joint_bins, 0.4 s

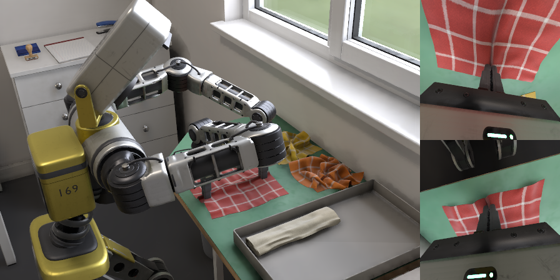R joints 99 14 -108 116 92 -72 101, 312 -3 13, 0 0 -100, 2 100 0, 2. L joints 96 6 -110 68 103 -74 60, 506 2 13, 1 0 -100, 1 100 0, 2. Torso joints 296. Base. Camera -151 -1078 875, 35 79 -50, 90 -44 -5

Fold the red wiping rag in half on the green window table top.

132 130 133 130 134 124 127 0 132 129 131 130 130 124 129 0 128 128 128 128
